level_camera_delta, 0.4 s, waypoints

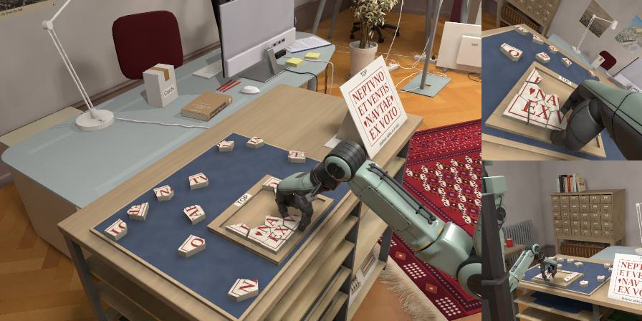R 98 729 829, -1 100 -1, -63 0 78, 23, tips 20 27 148, 20 85 150, 8 54 76, -13 51 67. Base. Camera 777, -3 55 84, 100 5 0

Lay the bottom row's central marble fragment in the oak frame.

R500501500500500500501t500499500i500501500m500500500r500500500 B500500500
